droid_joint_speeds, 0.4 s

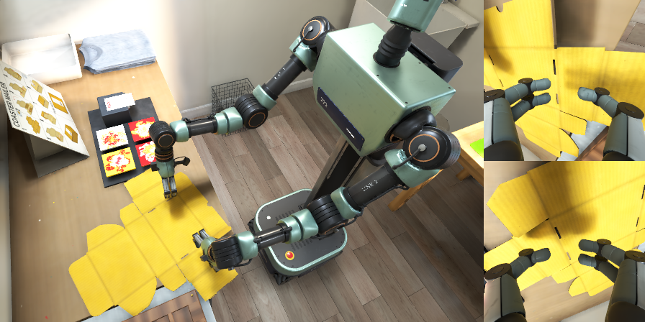R joints 40 -3 60 13 -91 -83, 647 -148 66, 13 27 -95, 5 96 27, 38, tips 0 -28 130, 12 27 130, -12 27 130. L joints 30 -5 69 19 -89 -77, 605 102 38, 13 -40 -91, -14 90 -42, 37, tips 0 27 129, 12 -26 131, -12 -27 131. Torso joints 746. Base. Camera 700 420 1028, -30 -49 -82, -90 43 7

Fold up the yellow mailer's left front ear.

[0.00, -0.04, -0.04, 0.21, -0.09, 0.55, 0.73, 0.000, 0.002, 0.000, 0.000, -0.002, 0.001, 0.000, -0.002, 0.001, -0.51, -0.14, 0.62, 0.04, -0.12, 0.19, 0.80, 0.000, -0.014, -0.004, 0.000, 0.015, -0.002, 0.000, 0.015, -0.002, 0.000, 0.000, 0.000, 0.000]
